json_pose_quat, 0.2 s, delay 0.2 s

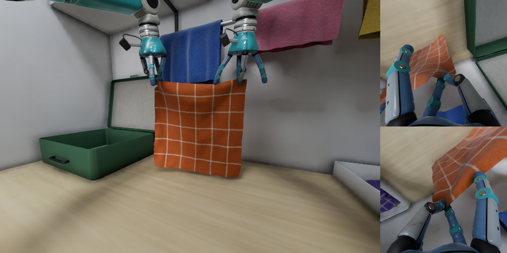R 638 -80 1139, 26 0 -97, 97 3 26, 0, tips 0 -2 124, 75 0 122, 0 6 127, -76 0 122. L 639 195 1146, 26 -5 -97, -17 98 -9, 0, tips 0 4 123, 76 0 121, 0 -3 127, -75 0 122. Base. Head 8 8. Camera 169 13 1056, 98 14 -14, 14 -99 0
{"right": {"position": [0.638, -0.080, 1.139], "rotation": [0.093, 0.689, 0.713, 0.089], "gripper": 0.000, "thumb": [0.000, -0.002, 0.124], "index": [0.075, 0.000, 0.122], "middle": [0.000, 0.006, 0.127], "ring": [-0.076, 0.000, 0.122]}, "left": {"position": [0.639, 0.195, 1.146], "rotation": [0.127, -0.091, 0.987, -0.035], "gripper": 0.000, "thumb": [0.000, 0.004, 0.123], "index": [0.076, 0.000, 0.121], "middle": [0.000, -0.003, 0.127], "ring": [-0.075, 0.000, 0.122]}, "base": [0.000, 0.000, 0.000], "head": [0.141, 0.140]}

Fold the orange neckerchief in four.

{"right": {"position": [0.638, -0.081, 1.137], "thumb": [0.000, 0.028, 0.099], "index": [0.076, 0.000, 0.122], "middle": [0.000, -0.039, 0.084], "ring": [-0.075, 0.000, 0.122]}, "left": {"position": [0.639, 0.194, 1.143], "rotation": [0.127, -0.095, 0.987, -0.035], "thumb": [0.000, -0.025, 0.099], "index": [0.075, 0.000, 0.122], "middle": [0.000, 0.043, 0.083]}}
